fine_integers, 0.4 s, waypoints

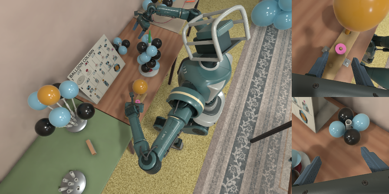R 593 -272 157, 34 46 -82, 79 -61 -1, 91. L 334 222 74, 21 -56 -80, -94 -34 0, 54. Base. Camera 54 639 1144, 21 -41 -89, -89 -46 0
59334,-27195,15744,-24817,-12055,-7735,9122,33367,22164,7444,21971,-15395,7335,5359,0,0,0

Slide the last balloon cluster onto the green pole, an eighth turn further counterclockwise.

68150,-23566,9857,-24285,-12496,-8106,9122,33357,22149,7454,21963,-15396,7335,5359,-8,3,4
